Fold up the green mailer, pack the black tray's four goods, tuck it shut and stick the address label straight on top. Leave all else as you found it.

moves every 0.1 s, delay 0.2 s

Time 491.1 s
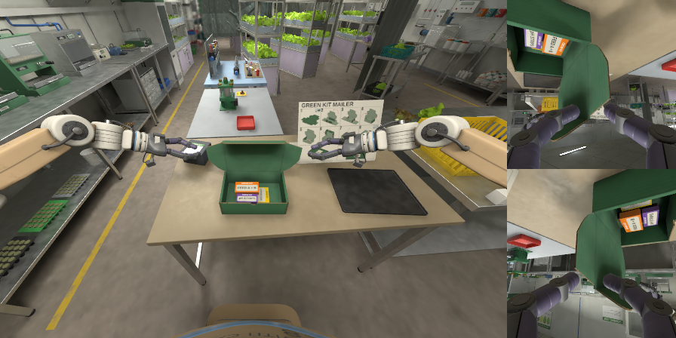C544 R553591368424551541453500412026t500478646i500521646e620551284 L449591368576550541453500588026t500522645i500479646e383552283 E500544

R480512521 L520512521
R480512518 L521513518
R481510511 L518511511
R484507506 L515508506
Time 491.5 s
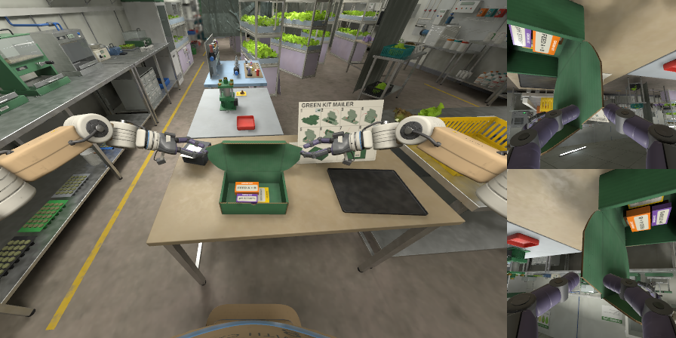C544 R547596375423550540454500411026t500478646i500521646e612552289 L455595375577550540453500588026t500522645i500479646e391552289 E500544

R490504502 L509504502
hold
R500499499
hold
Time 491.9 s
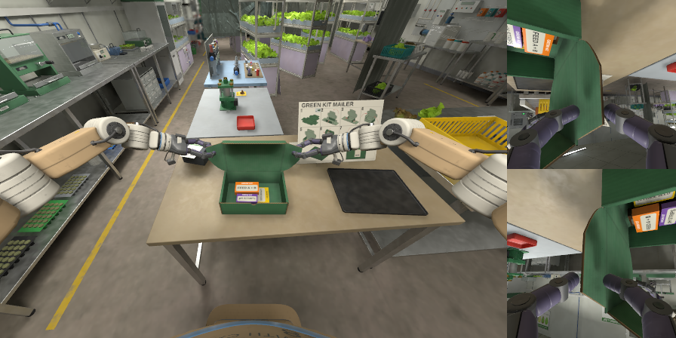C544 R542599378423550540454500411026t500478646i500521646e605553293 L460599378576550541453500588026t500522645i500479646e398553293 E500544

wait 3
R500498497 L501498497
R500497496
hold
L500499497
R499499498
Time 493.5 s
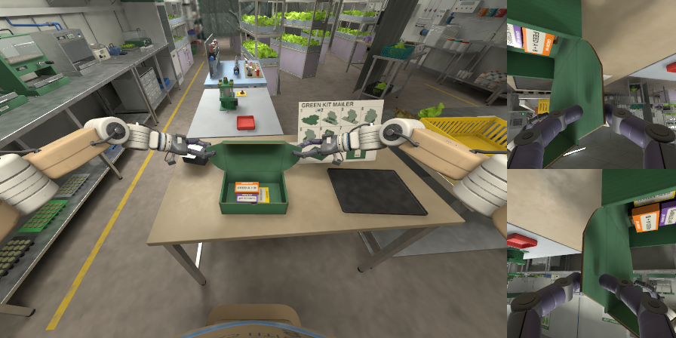C544 R542598378423550540454500411015t500484646i500516646e605553293 L460599378576550541453500588018t500518645i500483646e397554293 E500544

Rt500505500i500495500 Li500504500
Rt500505500i500495500 Lt500496500i500505500
Rt500501500i500499500 Lt500496500i500505500
Rt500505497i500492496 Li500505500
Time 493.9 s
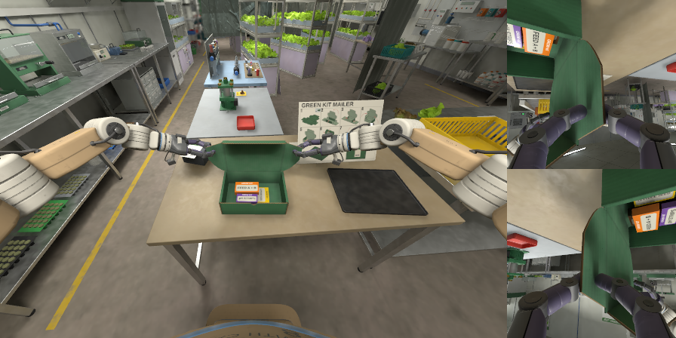C544 R542598378423550540454500411004t500490646i500511647e605553293 L460599378576550541453500588008t500513645i500488646e398554293 E500544

Rt500510494i500484492 Lt500501500i500502500
Rt500514493i500479489 Lt500496498i500507496
Lt500491496i500514493
Lt500486494i500519490
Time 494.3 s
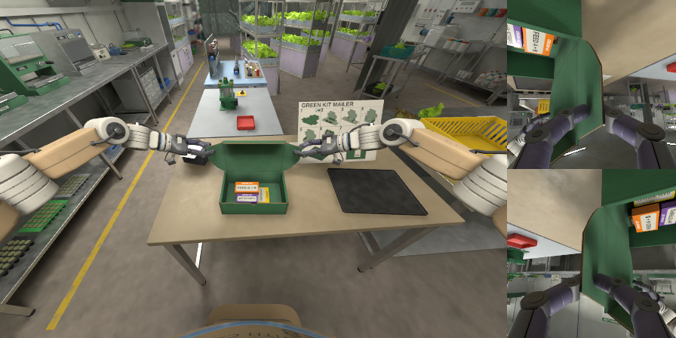C544 R542598378423550540454500411001t500492646i500509646e605553293 L460599378576550541453500588003t500511646i500491647e398553293 E500544

Lt500487494
hold
Li500519490
hold
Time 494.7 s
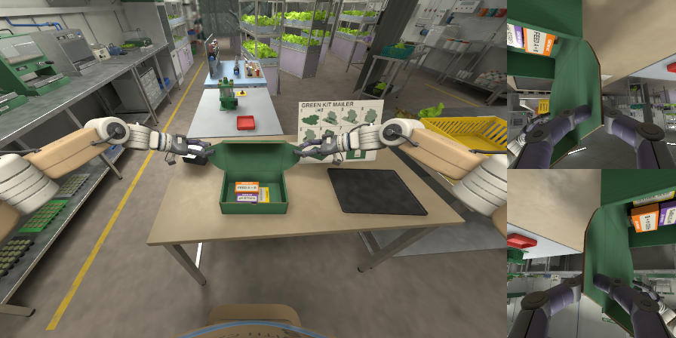C544 R542599378423550540454500411000t500493645i500508646e605553293 L460599378576550541453500588000t500509645i500493646e398553293 E500544

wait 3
R499499494500504500500 L501499494500496500500
R498500487499509500500 L502500486500491500500
R496501480499514500500 L503500479500486500500
R494501477500516500500 L506500477500484500500
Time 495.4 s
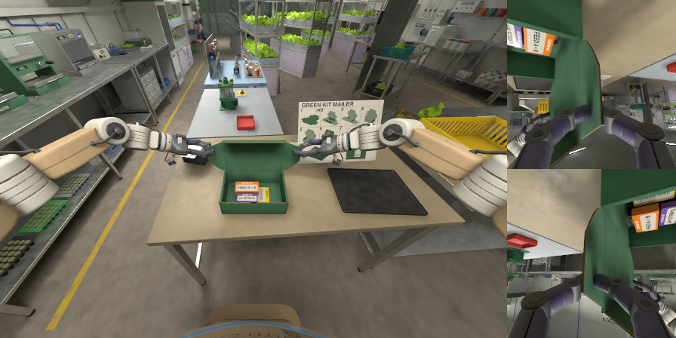C544 R542599378424550542452500412000t500493645i500508646e607554292 L460599377576550542452500588000t500509645i500493646e396554292 E500544

R490501477500518500500e517514482 L509500478500482499500
R487501479500519500500 L513500479500481499500t500487494i500517491
R483501479500519501500 L516500479501481499500
R482502479501518502500i500483492 L518501479502482498500
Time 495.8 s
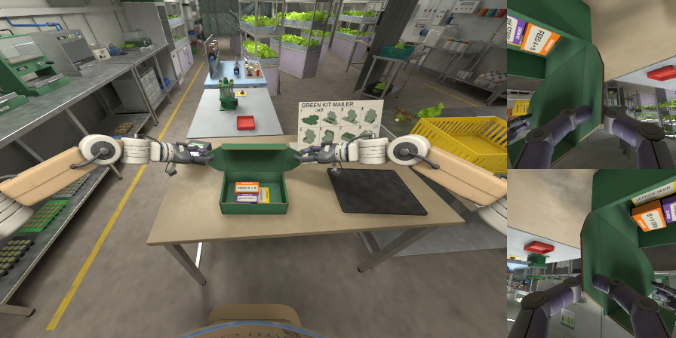C544 R541599371435551557434500424000t500492645i500507645e617560284 L461599370565551557434500575000t500510645i500494645e386562283 E500544

R481503480503515502500 L518502480503485497500
R481505481504512503500 L519504481503488497500e508517497
R481507481505509504500 L519506482505491496500e509520495
R483510481508507505500i500482490 L518509481508493495500
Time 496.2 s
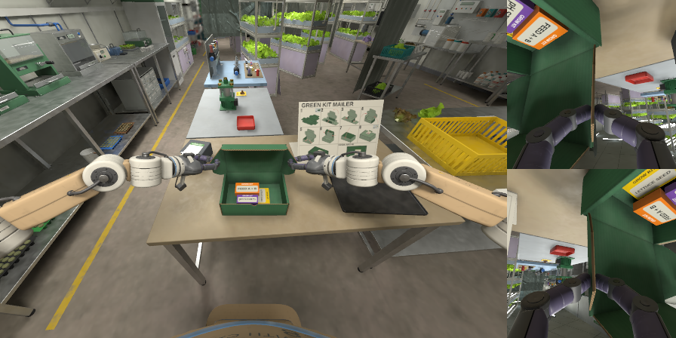C544 R536600364451549572418500443000t500493645i500507646e617566280 L466600363549548573417500556000t500509645i500495645e386569278 E500544

R487514479510504506500 L513513480510496494500
R492517478511501506500 L508516479511499494500
R496520479511500506500 L504518480512500494500
R497521481512500505500 L502519481512500494500t500490496i500519490
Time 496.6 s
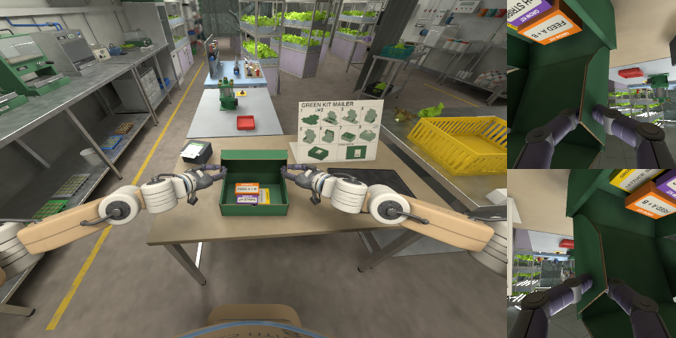C544 R530603357456538581412499453000t500494645i500508647e615576276 L472603356543538582412501547000t500508644i500493646e388578274 E500544

R498523482511499505500 L501521483512501494500
R498523484510498505500t500510496i500480489 L501522485511502495500
R499523486510497505500 L501522487510502496500
R499523489510497505500 L501522489510503496500
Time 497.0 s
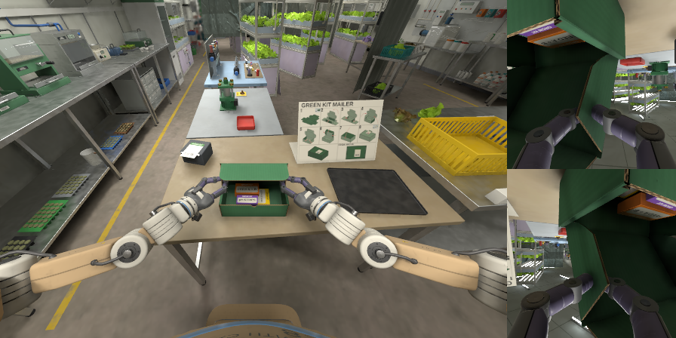C544 R530611350454522586412499453000t500494644i500509647e613587266 L472611349546522586412501547000t500507644i500493646e390589264 E500544

R499522491508498504500 L501520491509503496500
R499520492506498503500e488511495 L501519492507502496500
R498514495504499502500e491506499 L501513495
Re494503500
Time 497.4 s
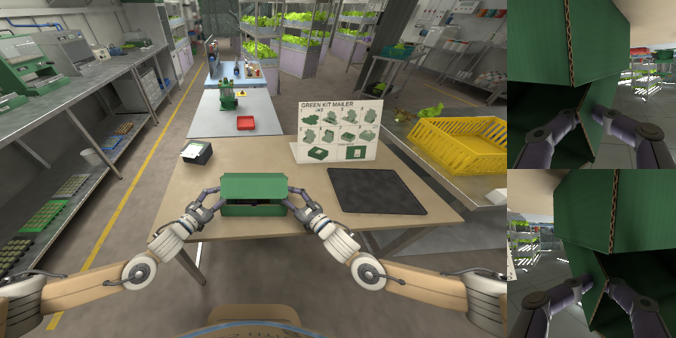C544 R530619346451507587413499451000t500494644i500509647e610594260 L472619345549508587413500549000t500507644i500493647e393595258 E500544

R498502498 L502501498501500500500t500491496i500520488
R498501498
hold
Rt500509496i500479488
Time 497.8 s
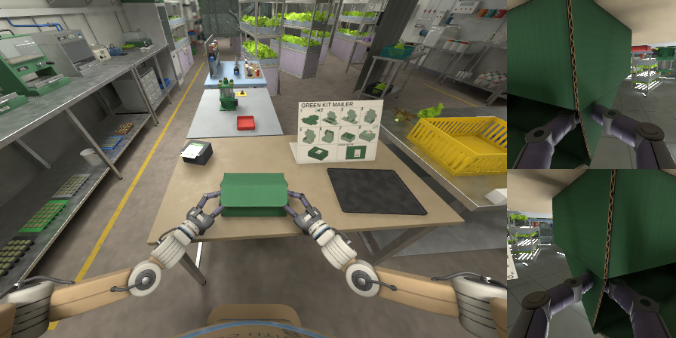C544 R530623345451503587413499451000t500494644i500509647e607595260 L472623345549504587413500549000t500507644i500493647e395597256 E500544

hold
R498500498t500504498i500489494
Rt500501500i500500501
R499500497t500498500i500502500
Rt500496500i500504500
R499500497t500496500i500504499
R500499497
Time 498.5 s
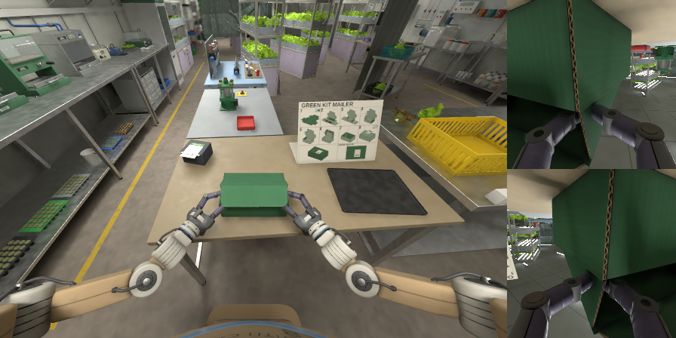C544 R530623345450503587413499450001t500493645i500510648e607596259 L472623344549503587413500549000t500507644i500493646e396597256 E500544

R504498491t500499500
R511497480t500500499
R519491476498498498500
R525479479494495495500t500499500
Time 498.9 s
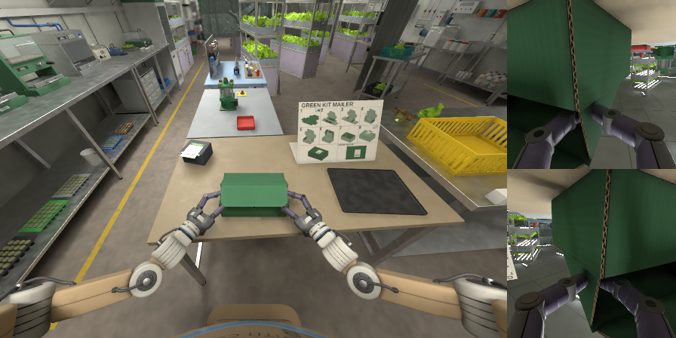C544 R531623343450504586413499450009t500488645i500514647e609595258 L472623344549503587413500549000t500507644i500493646e396597256 E500544

R525468490490492492500t500498501
R523463500487490491500t500498502 Lt500492497i500521488
R518464509486489490500t500498501
R512467515486490489500
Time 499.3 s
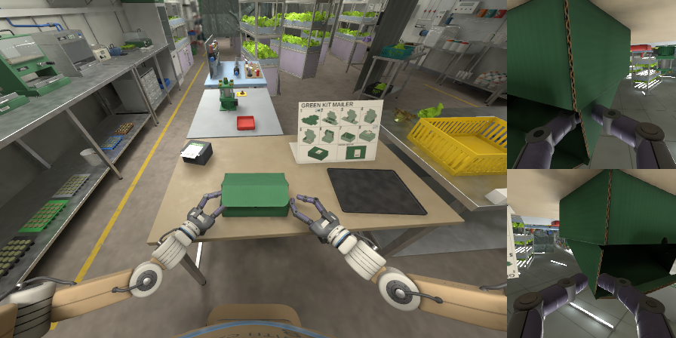C544 R539617335446514583417501445010t500488645i500514647e623585255 L472623344549503587413500549000t500507644i500493646e396597257 E500544

R503476524486491488500t500499500
R490490535487493488500
R479500543488495489500
R472507546489497489500e460491557
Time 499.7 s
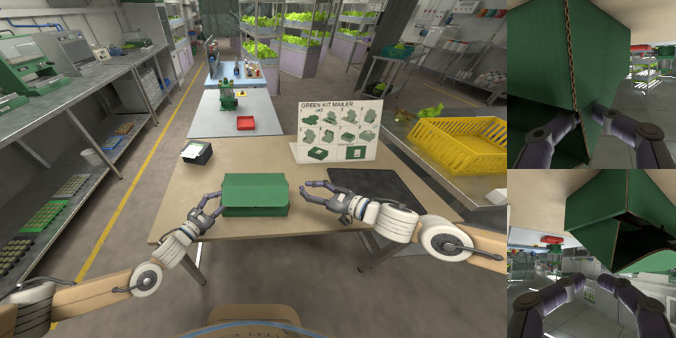C544 R544606341439537570425501434012t500486646i500514647e632564262 L472623344549503587413500549000t500507644i500493646e396597257 E500544

R469510547490498489500e452490556
R469512545491498489500
R470514544492498490500
R472520541493498491500
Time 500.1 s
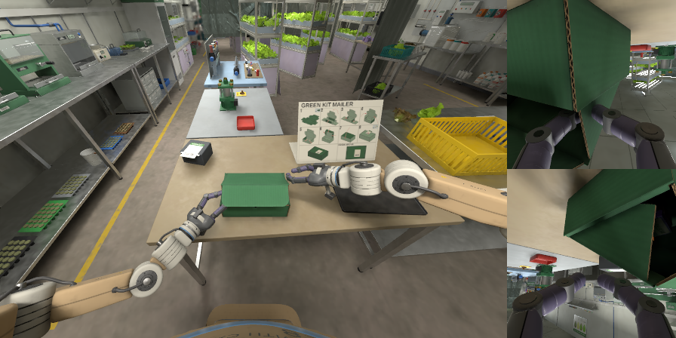C544 R534609359442556560429501430012t500485646i500514647e618561282 L472623344549503587413500549000t500507644i500493646e396597256 E500544

R477526535495499493500
R484530526497500496500
R491531518499500498500
R495527512
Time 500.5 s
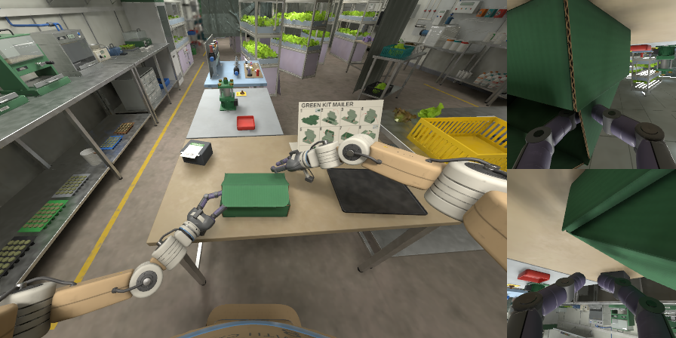C544 R523617376448568552431502427012t500485646i500514647e594558297 L473623344549503587413500549000t500507644i500493646e396597256 E500544

R497519507
Li500522487
hold
hold
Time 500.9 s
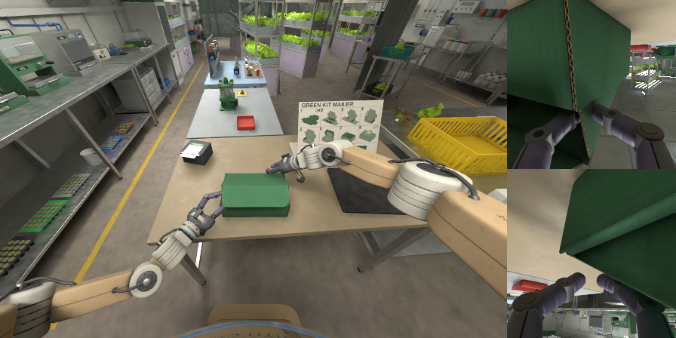C544 R519627383448569551431502427011t500485646i500513646e581561299 L473623344549503587413500549000t500507644i500493646e396597256 E500544

R501505497i500503501 L499499499t500496499i500511495
R501505497501499499500 Lt500499500i500500501
Ri500504501 L499499498t500502500i500498500
R501505497500499499500 L499499498t500505500i500497499
Ri500505501 L499499498i500497499
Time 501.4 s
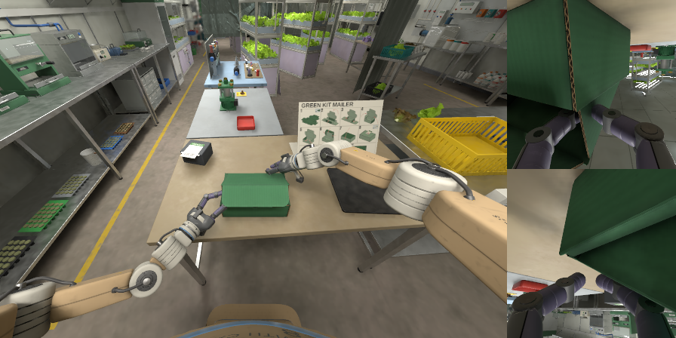C544 R519627383448569551431502427011t500485646i500512646e580561300 L472623344549503587413500549000t500507644i500492647e396597256 E500544

L498498496t500502500i500498499
L494498485t500499500
L489495474t500499500
L484486468498503502500
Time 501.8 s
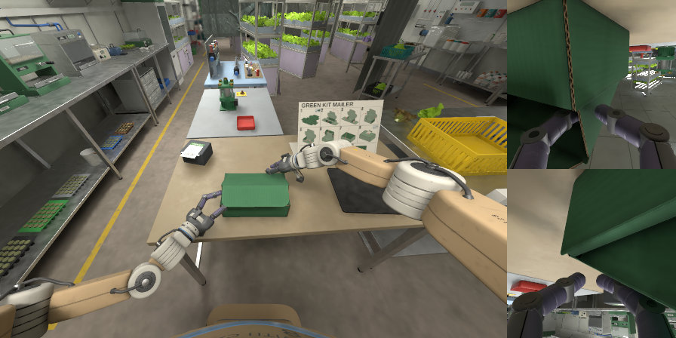C544 R519627383448569550432501427011t500485646i500513646e579561300 L472623343549503587413500549008t500512644i500487647e395597256 E500544

Ri500505501 L481475468495507504500i500502499e458469493
Ri500505502 L482464473492511505500t500502501i500499500
L487458480491513506500t500503501
Ri500506502 L503457484491513507500t500503501
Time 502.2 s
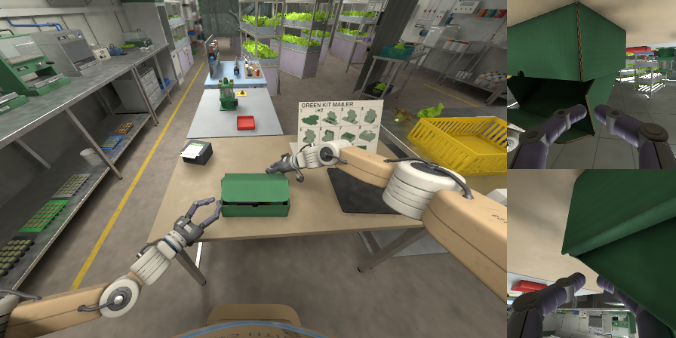C544 R519627383448569550432501427011t500485646i500513646e579561300 L466619332553508585415500553007t500511644i500487647e384591250 E500544

Ri500506502 L520464487491511507500t500502501
L537476491493507506500t500502501
L548488496496502505500
Ri500506502 L554494498497500503500
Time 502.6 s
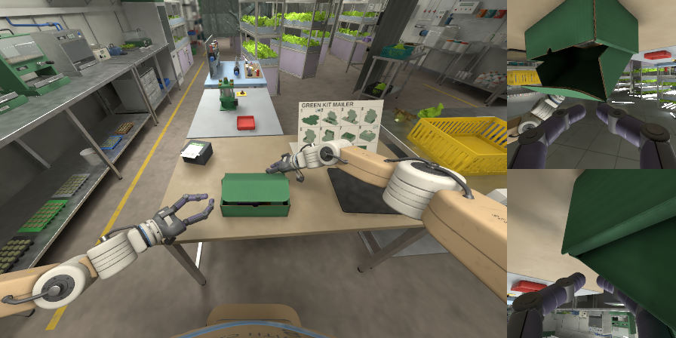C544 R520627383448569550432501427012t500485646i500513646e579561300 L467604325564524573425501566011t500514645i500486647e371574253 E500544

L556496498497500503500e546529533
Ri500506502 L555497498497499503500e551526531
L555497498497499503500
L553498498497499503500
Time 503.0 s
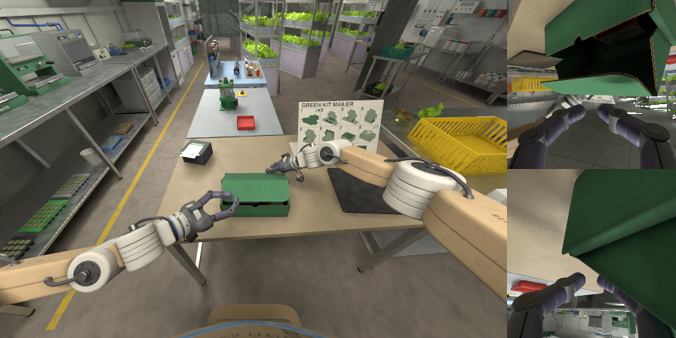C544 R519627383448569550432501427012t500485646i500514647e579561300 L487601324564531570426500567013t500515646i500486647e385584265 E500544

Ri500506501 L551500499498499502500
L543505503498499501500
L535510507499500501500
L526512509
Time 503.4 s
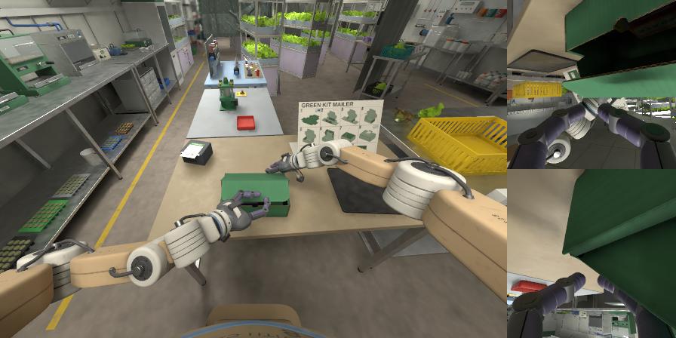C544 R519627383448569550432501427013t500485646i500514647e579561300 L509601324562536570425500566013t500515646i500486647e408593273 E500544

L520512507
L511513505
L503514503
L499515504
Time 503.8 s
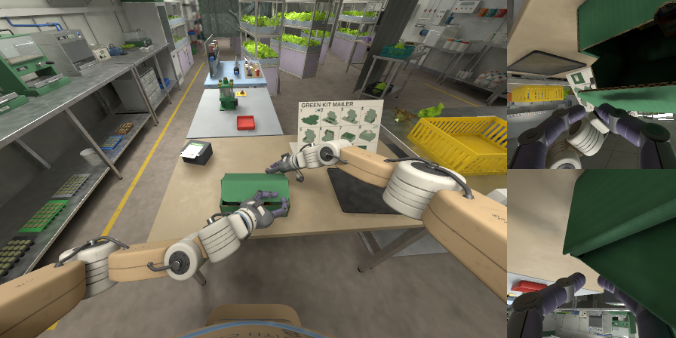C544 R519627383448569550432501427013t500485646i500515647e579561300 L521606328561537570425500566013t500515646i500486647e420595276 E500544

L499514507
L499512510
R500505495501499499500 L499510512e500496505
R501504495503499500500 L499508513
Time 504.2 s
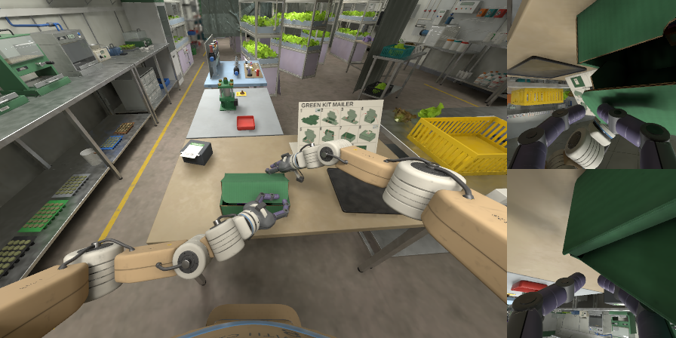C544 R519627383448569550432501427013t500485646i500514647e579561300 L522612330561537570425500566012t500514646i500486647e421596275 E500544

R501504495505498501500 L499508513
R501504495508497502500 L500507510t500503501
R501504494511495503500i500505501 L500507507
R502504494513495503500 L500509503t500505502
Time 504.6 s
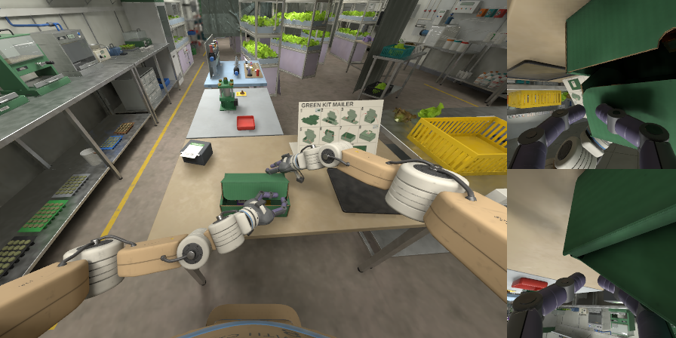C544 R519627383447567552432503427013t500485646i500514647e581562299 L521616335561537570425500566010t500512645i500486647e421595276 E500544

R502504494514495504500 L500510498t500506502
R503505493515495504500 L500509494t500507503
R504505493516495504500 L500508492t500508503
R505505493516496503500 L500508491t500508503
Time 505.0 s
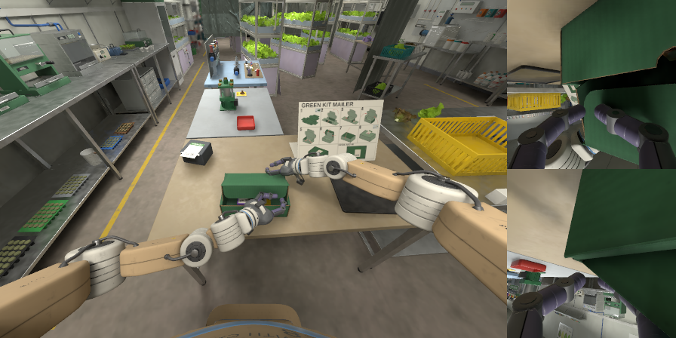C544 R519626383440555558436510424013t500485646i500515647e587567296 L521620337561537570425500566009t500511645i500486647e421595275 E500544

R505506493514496502500 L498506489
R505507494510497501500i500502500 L490497484t500507502
L479486479499499501500
R505507495i500501500 L468475486497498503500t500505501
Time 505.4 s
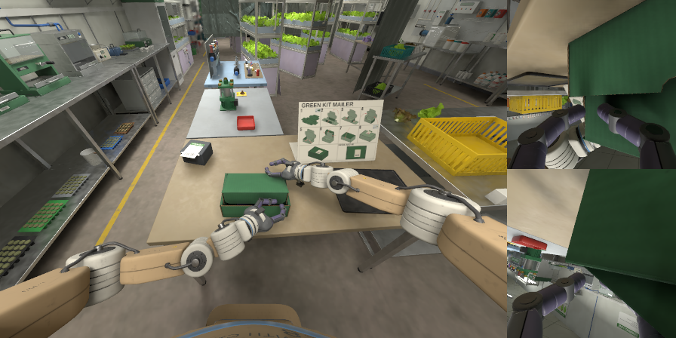C544 R519625383435541564438520424015t500485646i500517647e590573293 L521624333561538570425500566013t500515646i500486647e421597273 E500544

L464468495494498505500t500498499
L466465504493498506500t500495499
Ri500501500 L470469506494498505500t500495499
L481480505496499504500t500497499
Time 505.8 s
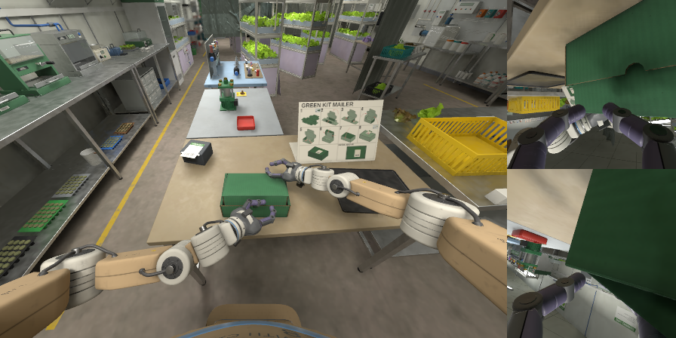C544 R519625383433538564439522424014t500485646i500516647e590574292 L510616328559543569424500565018t500520648i500486647e411595273 E500544

hold
hold
hold
hold
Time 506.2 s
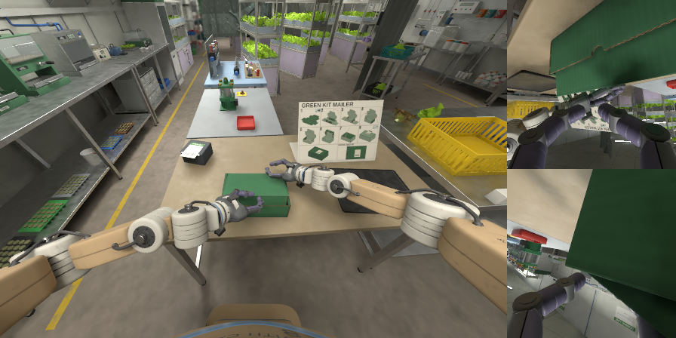C544 R519625383433538564439522424013t500485646i500515647e591574292 L502608330555550567423500563013t500515646i500486647e405589276 E500544

Ri500501500
L501499499
Ri500500501
L501499500
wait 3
R501499499500500500500i500500499
hold
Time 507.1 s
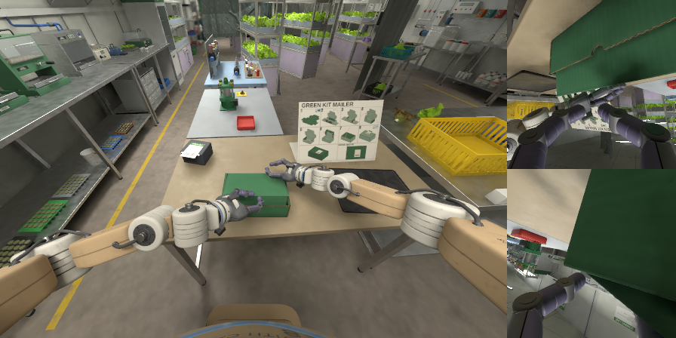C544 R519625383433538564439522424013t500485646i500515647e591574292 L502608331555550567423500563013t500515646i500486647e405589276 E500544

L501499499
hold
hold
R500498498500500500500 L500499498
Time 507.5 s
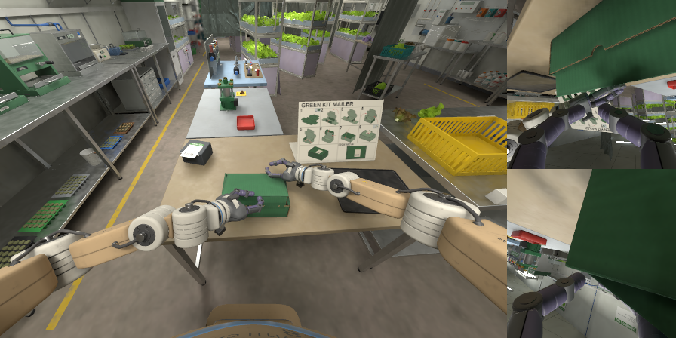C544 R518625382433538564439521424013t500485646i500514646e590574291 L502608330555550567423500563013t500515646i500486647e405589276 E500544

hold
hold
hold
Rt500497500i500504500 L500500513
L500503526
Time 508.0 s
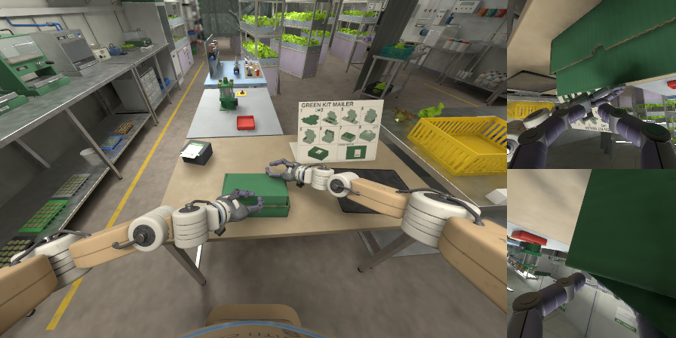C544 R519625382433538564439521424012t500485646i500514646e590574291 L502608330555550567423500563013t500515646i500486647e405589276 E500544

Ri500504500 L499512525
R500497498i500504501 L499521515
R502492497502499499500i500503501 L500522504
R504485495503500499500 L500519499
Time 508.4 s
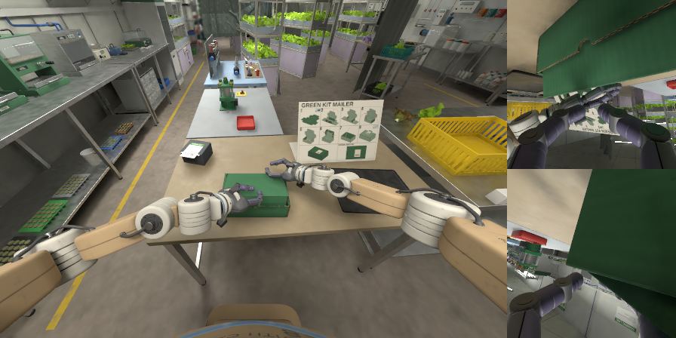C544 R519625382433538564439521424017t500483646i500516646e590574291 L502610338555550567423500563013t500515646i500486647e406588278 E500544

R507473493501501499500i500499500 L500516498
R509464489497501499500 L499517498
R517467480491503499500 L500516498
R524475470487504499500 L500516498
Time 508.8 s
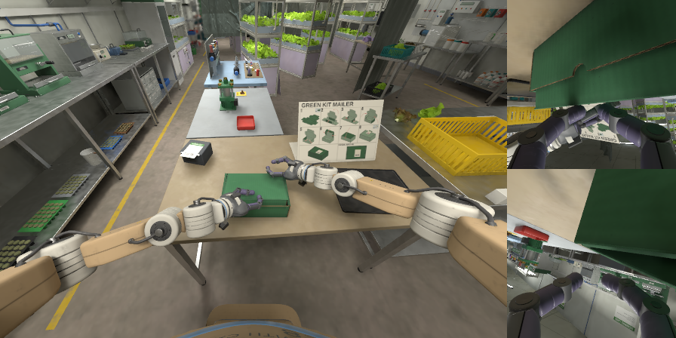C544 R520619381434538565439523424020t500482646i500519647e596572291 L502619339555550567423500564013t500515646i500486647e406590275 E500544

R528481465485505499500 L500512498
R527484466486505498500 L499509499i500499500
R524486471487504498500 L499506499
R520489475488504499500
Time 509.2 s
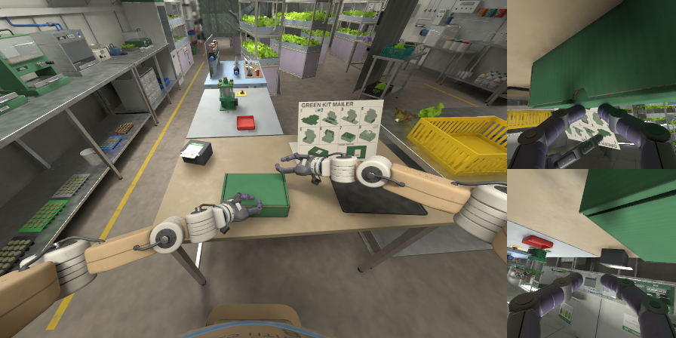C544 R529609371438548562435513425019t500482646i500518647e611563287 L502625339555550567423500563013t500515646i500486647e407592274 E500544

R516491479490503499500 L500502498500500500500
R513493483492502499500
R508495490
hold
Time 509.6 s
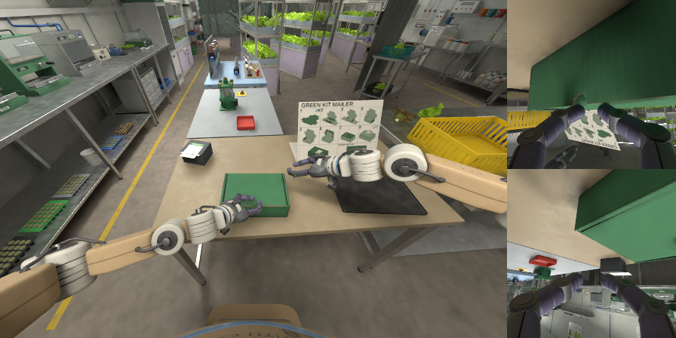C544 R538605360443559557430502428019t500482646i500518647e619557283 L502626339555550567423500563013t500515646i500485647e407593273 E500544

R499498499
hold
hold
Lt500500501
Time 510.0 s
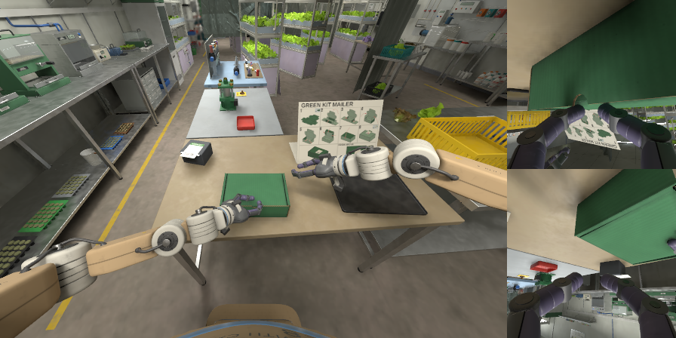C544 R540604358444562555430500429019t500482646i500518647e621555282 L502626339555549567423500563013t500515646i500485647e407593273 E500544

R499499499
R499499500
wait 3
L493490504501501506500t500504500i500497500
L486478509502501513500t500505500
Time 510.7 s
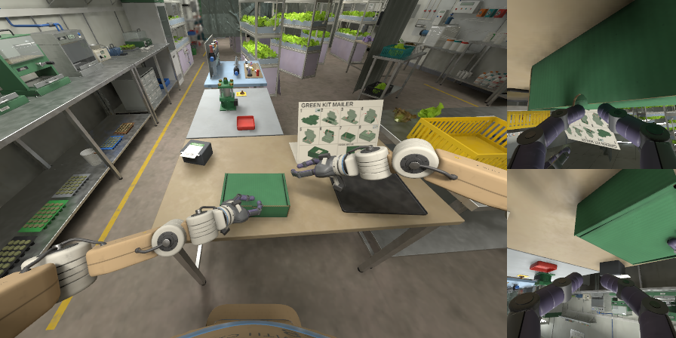C544 R540604358444562555430500429019t500482646i500518647e620555282 L502626339555549567423500563013t500515646i500485647e407593273 E500544

L480465514504501517500t500504500
L478464514505502519500t500501500
L474467516505502520500
L470471518505502520500
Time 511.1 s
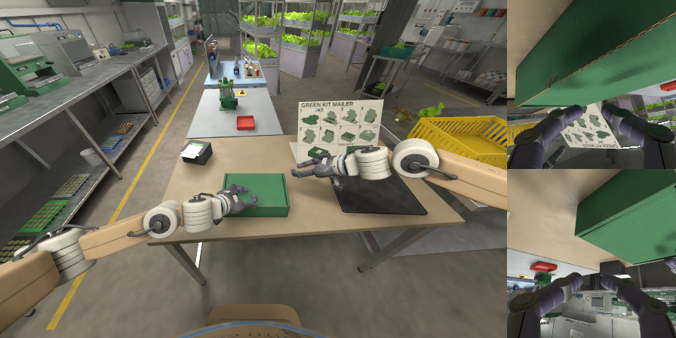C544 R540604358444562555430500429019t500482646i500518647e620555282 L496618343546556569425483564020t500519646i500482647e405588278 E500544

L466480521505501520500
L463488524505501520500
L459495527505501520500
L459499527505501520500
